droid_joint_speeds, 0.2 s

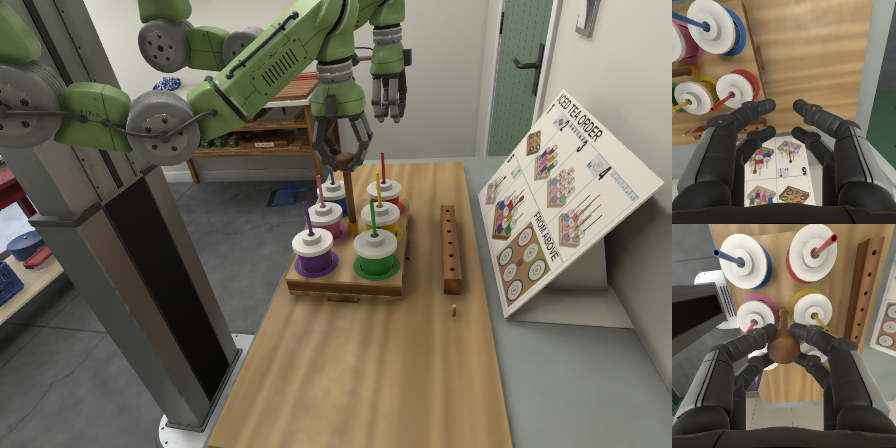R joints -35 -7 59 66 105 165 143, 430 43 229, 0 0 -100, 100 -7 0, 12, tips 19 -14 146, 18 14 146, -18 16 146, -18 -16 146. L joints 8 -15 81 47 61 -149 -46, 500 253 246, 0 0 -100, 18 98 0, 18, tips 18 17 147, 18 -17 147, -18 -17 147, -18 18 147. Torso joints 822. Base. Camera 579 -597 524, -23 80 -55, 97 20 -12

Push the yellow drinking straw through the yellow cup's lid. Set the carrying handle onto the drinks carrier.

[0.00, -0.01, 0.04, -0.06, 0.04, -0.04, 0.17, 1.00, 0.000, 0.000, 0.000, 0.000, 0.000, 0.000, 0.000, -0.004, -0.005, 0.000, 0.002, -0.005, 0.00, 0.00, 0.00, 0.00, 0.00, 0.00, 0.00, 0.85, 0.000, 0.000, 0.000, 0.000, 0.000, 0.000, 0.000, 0.000, 0.000, 0.000, 0.000, 0.000, 0.000, 0.000, 0.000, 0.00]
